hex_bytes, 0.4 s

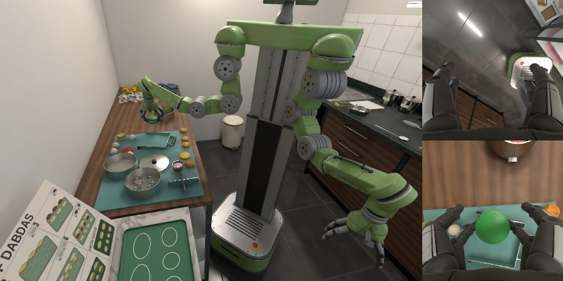R -350 585 1155, -7 94 35, 98 0 19, 102, tips 18 -59 147, 18 59 146, -18 30 147, -18 -31 147. L 469 625 367, 0 100 0, -82 0 57, 126, tips 18 74 147, 18 -74 147, -18 -74 147, -18 74 147. Base. Camera 708, 2 54 84, 100 -3 0

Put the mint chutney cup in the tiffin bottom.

CE79949BD6F380BA843118008008008008008008008008008008008007FF8047FD800800800000800800800800800800800800800800800800800800800
